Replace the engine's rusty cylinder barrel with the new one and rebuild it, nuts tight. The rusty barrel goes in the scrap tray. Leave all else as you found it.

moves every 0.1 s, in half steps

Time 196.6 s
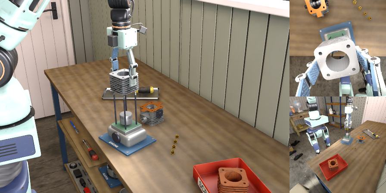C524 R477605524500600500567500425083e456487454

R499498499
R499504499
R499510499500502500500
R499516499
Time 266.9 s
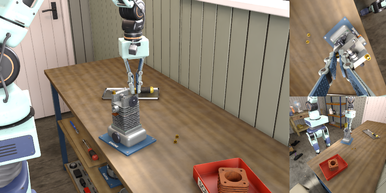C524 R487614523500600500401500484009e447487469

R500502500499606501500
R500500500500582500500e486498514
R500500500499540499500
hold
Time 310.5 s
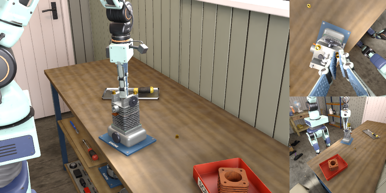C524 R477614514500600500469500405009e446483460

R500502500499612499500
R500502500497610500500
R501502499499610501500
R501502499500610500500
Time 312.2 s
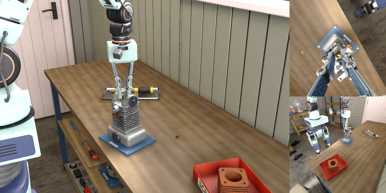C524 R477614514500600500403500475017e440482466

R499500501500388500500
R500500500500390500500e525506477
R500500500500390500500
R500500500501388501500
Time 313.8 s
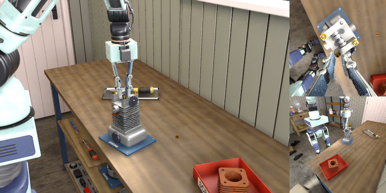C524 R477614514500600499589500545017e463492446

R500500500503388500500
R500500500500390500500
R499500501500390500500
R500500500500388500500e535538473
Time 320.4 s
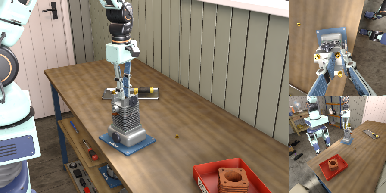C524 R477615514500600499445500417017e444482462

R500500500500388500500
R500500500500388500500
R500502500501388501500
R500500500501390501500
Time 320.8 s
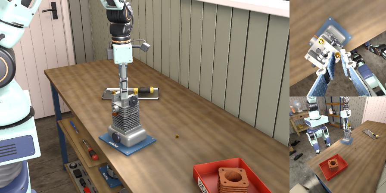C524 R477615514500600500526500403017e449484458

R500500500501390499500e529510473
R500500500501390499500
R500500500500390500500
R500500500500390500500
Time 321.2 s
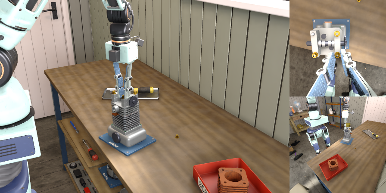C524 R477615514500600500588500453017e455486452

R499500501500388500500
R500500500500388500500
R500500500500390500500e535526470
R500500500500390500500
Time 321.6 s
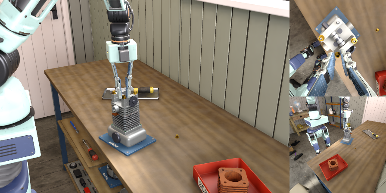C524 R477615514500600500594500535017e462491447

R500500500500388500500
R500500500500388500500
R500500500501390501500e536534471
R500500500503390500500
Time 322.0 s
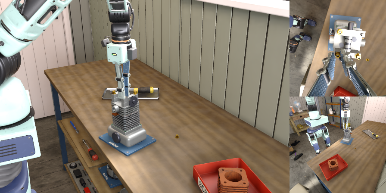C524 R477614514500600500537500593017e470497441

R500502500501388499500
R500502500500390500500e534540477
R500500500500390500500
R501500499501388499500
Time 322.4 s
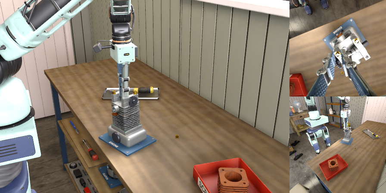C524 R477615514500600500455500589017e477505436

R500500500501388499500e528540483
R499500501500390500500
R500500500500396500500
R500500500500436500500
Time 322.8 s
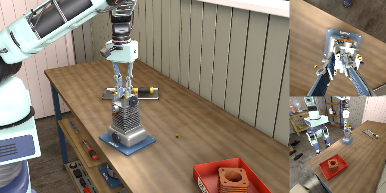C524 R477615514500600500406500533017e482513432

R500500500500478500500
R499500501500496500500
R500500500500500500483
hold
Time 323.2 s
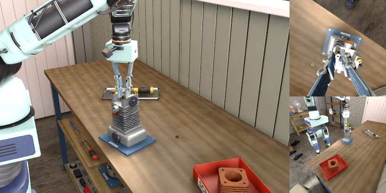C524 R477615514500600500404500529012e482514432

hold
hold
hold
hold
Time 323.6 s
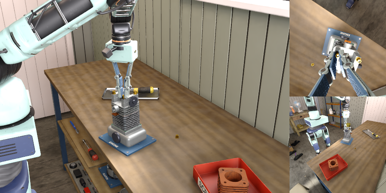C524 R477615514500600500404500529009e482514432

R501500499500508500500e501504499
R501500499500544500500e494490503
R501500499500584500500
R500500500499604499500
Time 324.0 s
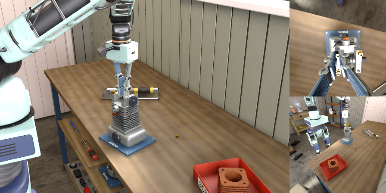C524 R477615514500600501425499566009e481512433

R500500500497608500500e475464517
R500500500499608501500
R500500500500608500500
R500502500499606499500e473464522
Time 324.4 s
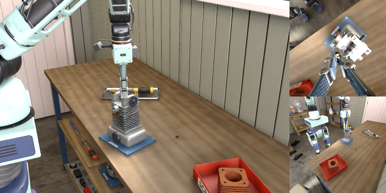C524 R477615514500600501496499600009e475503436

R500502500497606500500
R500502500499606501500
R500502500500608500500
R500502500500608500500
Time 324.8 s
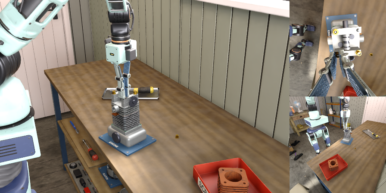C524 R477615514500600501569499572009e468496442

R500502500499606501500e472474526
R500502500499606501500
R500502500499606501500
R500502500497606500500
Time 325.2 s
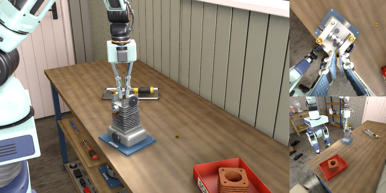C524 R477615514500600501600500501009e461490447

R500502500497606500500e472484526
R501502499499608501500
R501502499500606500500
R501502499497606500500
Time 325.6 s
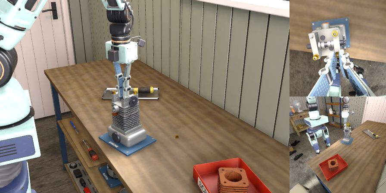C524 R477615514500600500570500428009e455486453

R501502499497606500500
R501502499500606500500
R501502499500606500500e481492520
R501502499497606500500
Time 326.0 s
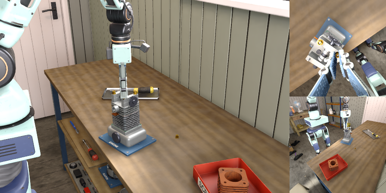C524 R477615514500600500497500400009e449484458

R501502499497606500500
R501502499499606499500
R501502499499608499500
R501502499499608499500e482498519
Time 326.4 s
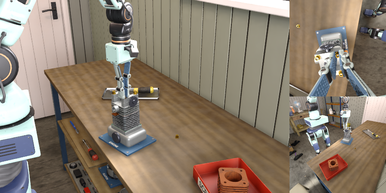C524 R477615514500600500425500434009e444482463

R501502499499606501500
R501504499499606501500
R501504499499606499500
R501504499499606499500
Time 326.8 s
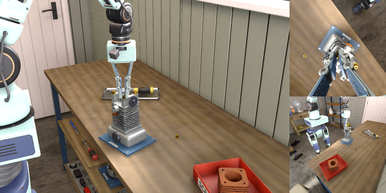C524 R477615514500600501400500508009e439481466

R501504499497598500500
R501504499497562500500
hold
hold
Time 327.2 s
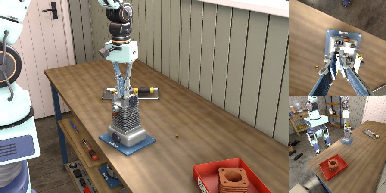C524 R477615514500600500410500543009e437481469

hold
R501502499500500500510
R501502499500500500509
hold
R500502500
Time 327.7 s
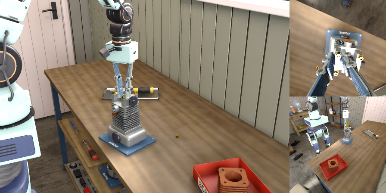C524 R477615514500600500410500544018e437481469

R500496500
R501486501500498500500
R507478504500488500500
R517474505500474500500
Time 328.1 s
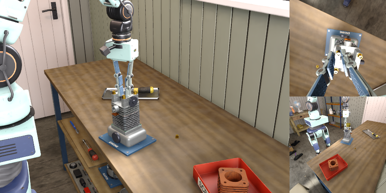C524 R478612514500600500408500540018e436481468

R530476507500456500500
R541482509500438500500
R550492512500424500500
R554498513500416500500
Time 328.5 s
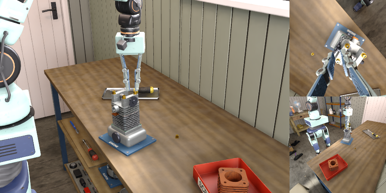C524 R486608516500600500400500497018e441482467

R555500512500414500500
R557500513503412500500
R557508513503414500500
R557518513501416499500
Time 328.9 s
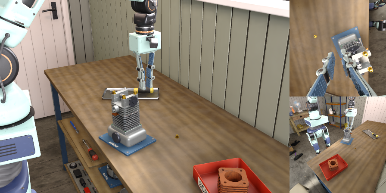C524 R498609519499600500422500437018e451488466

R554538513501420499500
R551558511500424500500e564556503
R551576511500426500500e567566503
R550586512501428499500e564572506
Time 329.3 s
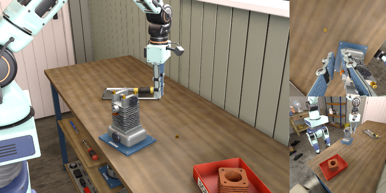C524 R510620522499600499470499405018e465500467

R547592512503430497500e560576508
R547594512503430497500e557582508
R547592512501432499500
R545592511501434499500
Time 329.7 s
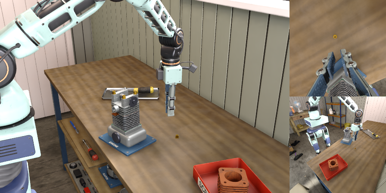C524 R520641524499600499522499403018e478519469

R538586509501444499500
R527576507501460499500
R516558504503474497500
R507538504
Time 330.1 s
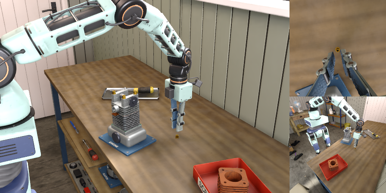C524 R527657526499600500552500415018e484535471

R501518501500496497500
R500506500
hold
hold
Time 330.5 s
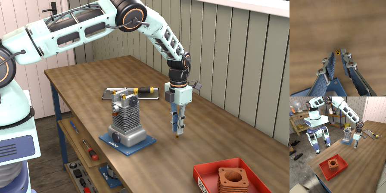C524 R527660526500600500554500416018e484536472

hold
R500504500
R500508500
R500514500
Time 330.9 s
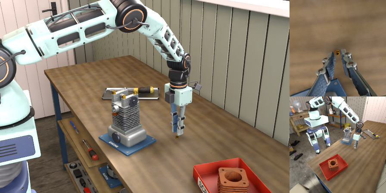C524 R527661526500600500554499416018e484537472

R500518500500502500500
R500518500
R500516500
R500512500
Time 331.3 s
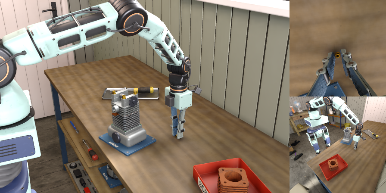C524 R527664526500600500553499415018e484539473

R500508500501500501482
hold
R500500500500500500500
hold
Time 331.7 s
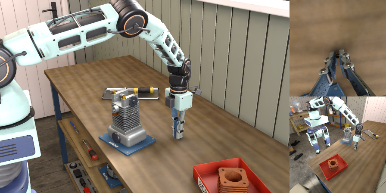C524 R527665526500600500553500415009e484540472

hold
hold
R500498500
R500490500500498500500
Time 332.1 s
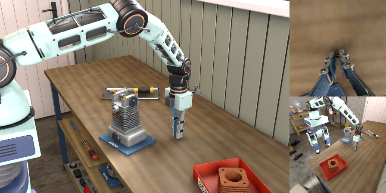C524 R527665526500600500553500415009e484540473

R497476500500494500500
R490458502500480500500
R483440503500462500500
R477428503500442500500e495450473
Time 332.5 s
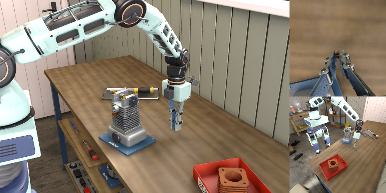C524 R525654526501600500570500428009e483533470

R469422506499426501500e495452468
R465420505499416501500
R463422506500414500500
R463424506500412500500
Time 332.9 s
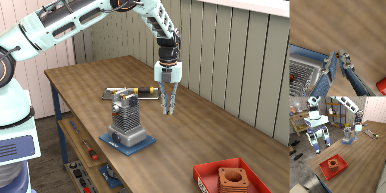C524 R517637528501600500599499484009e481521463

R463422506499410501500
R463424506499412501500
R463422506501412501500
R463426506501412501500e492474468
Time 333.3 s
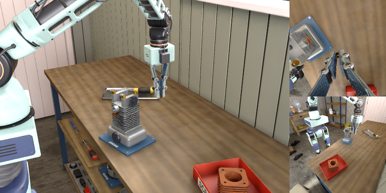C524 R509620529501600501587499549009e478512457

R463430506499412501500e494480472
R463444506499412501500e495486479
R463458506500412500500e498492482
R463478506500412500500e504500484
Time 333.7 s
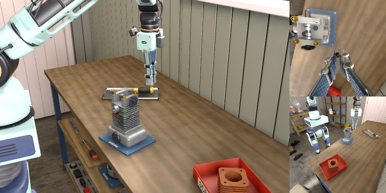C524 R501609530501600500539500592009e477508451

R462490508500410500500e508508489
R462498508500412500500
R462500505500412500500
R460500506500412500500
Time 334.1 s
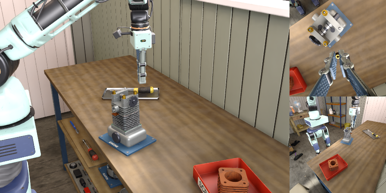C524 R492608531501600500472500596009e479510449

R462502508501412501500
R463502506501412501500e514522494
R462500505500412500500e514524494
R462500505500414500500
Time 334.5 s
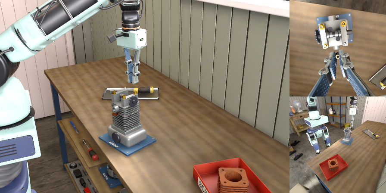C524 R484608533500600500419500559009e481514448

R463502506500416500500
R469508506500430500500
R476512505500446500500
R486512503501468501500
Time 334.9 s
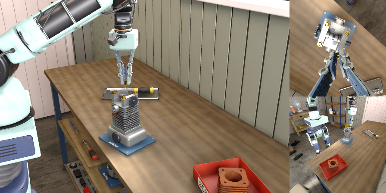C524 R478610534500600500401500515009e483517449

R493510502501484501500
hold
hold
hold
R500502497
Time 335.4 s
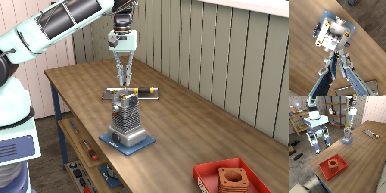C524 R477611534500600501401500511009e483518449

R500504497499500499500
R500506500
R500508500
R500512500
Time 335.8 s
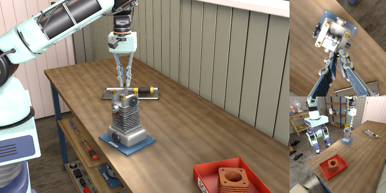C524 R477613534500600500401500511009e483518450

R500512500
R500508500
R500506500500508500500e506510500
R500502500499544501500
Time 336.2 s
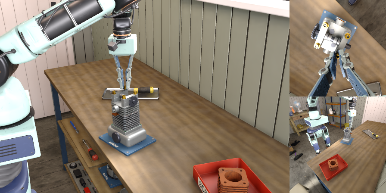C524 R477614534500600500401500517009e484520450

R500500500499584501500
R500500500500602500500
R501500499500606500500e480468509
R501500499500608500500
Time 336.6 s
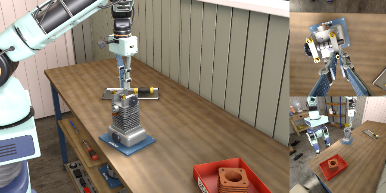C524 R477614534500600500440500580009e481514451

R501500499499606501500
R501500499497608500500e478470514
R501500499497606500500
R501500499497608500500
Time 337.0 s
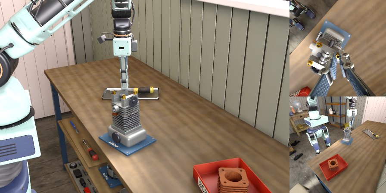C524 R477614534499600500516500599009e476507454

R503500497497608500500
R503500497497606500500e473472516
R503500497497606500500
R501500496497608500500
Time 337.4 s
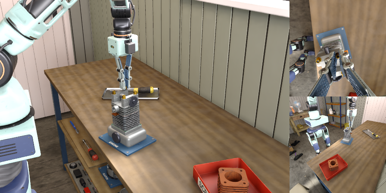C524 R477614534500600501582500557009e470501458

R501500496497608500500
R501500496497608500500e471478519
R501500496497606500500
R501500496497608500500
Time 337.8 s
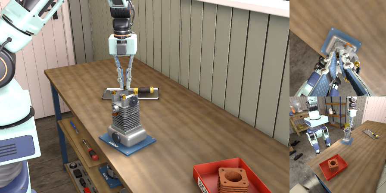C524 R477614534500600501598500480009e463496462

R500500494497608500500
R499500496499606501500
R499500496499606501500e473488519
R499500496499606501500
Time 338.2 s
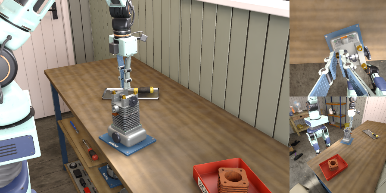C524 R478614534500600501554501416009e456492467

R499500496499608501500
R499500496497606503500
R499500496497606503500
R497500497497608500500e476494519
